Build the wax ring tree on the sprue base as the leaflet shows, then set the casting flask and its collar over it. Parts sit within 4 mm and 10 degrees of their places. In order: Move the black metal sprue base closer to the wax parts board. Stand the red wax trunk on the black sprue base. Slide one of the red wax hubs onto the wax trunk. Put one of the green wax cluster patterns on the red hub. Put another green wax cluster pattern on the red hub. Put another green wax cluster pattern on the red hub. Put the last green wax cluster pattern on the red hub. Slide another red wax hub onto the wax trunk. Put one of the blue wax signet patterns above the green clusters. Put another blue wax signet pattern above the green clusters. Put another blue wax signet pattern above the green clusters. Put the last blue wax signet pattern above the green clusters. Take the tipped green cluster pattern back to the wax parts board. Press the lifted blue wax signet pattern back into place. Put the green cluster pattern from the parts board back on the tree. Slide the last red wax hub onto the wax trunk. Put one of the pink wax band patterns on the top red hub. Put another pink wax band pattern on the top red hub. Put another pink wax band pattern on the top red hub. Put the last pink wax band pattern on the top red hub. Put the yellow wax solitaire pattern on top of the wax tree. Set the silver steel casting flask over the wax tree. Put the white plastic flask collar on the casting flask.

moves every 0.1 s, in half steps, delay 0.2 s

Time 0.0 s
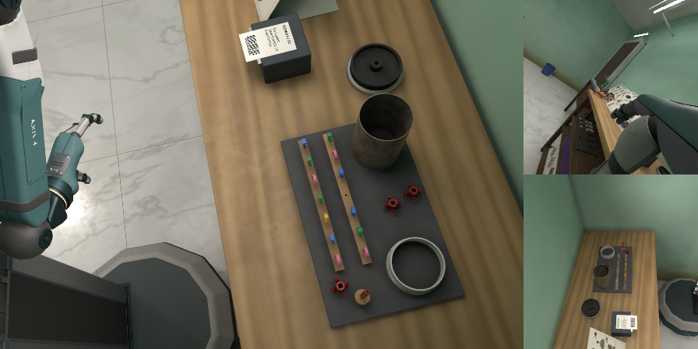C568 R405703342506588548519452586096t515488623i521606624m504606625e411606351

hold
B505500504
B517500514
B529501524
B531501526
B522500517
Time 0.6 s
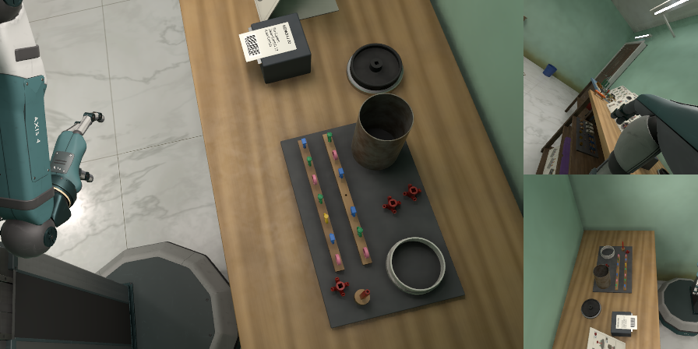C568 R408703344504588548516452586096t515488623i521606624m504606625e415606353

hold
hold
hold
hold
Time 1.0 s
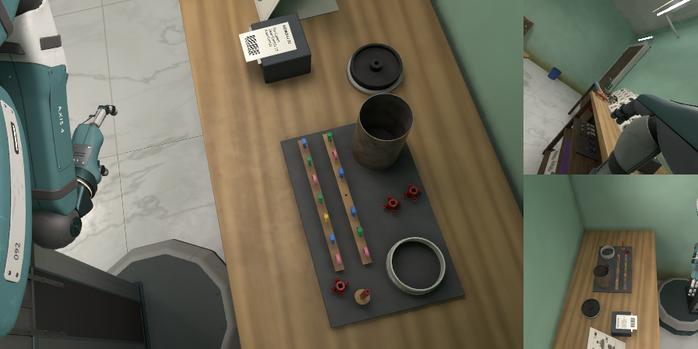C568 R411703345503588548513452587096t515488623i521606624m504606625e417606355

hold
hold
hold
hold
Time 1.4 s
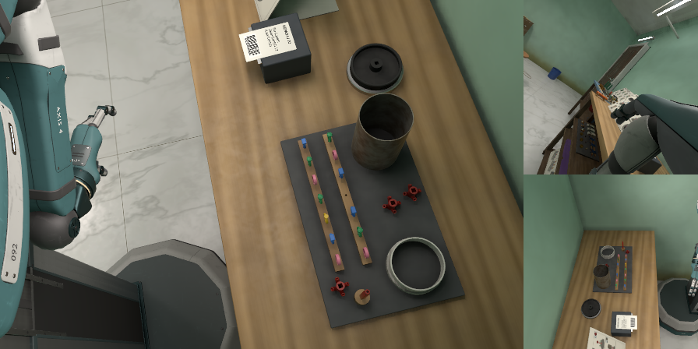C568 R412703345502588548513452587096t515488623i521606624m504606625e417606355

hold
hold
Ri499500500m500495500
Ri497500500m500471496
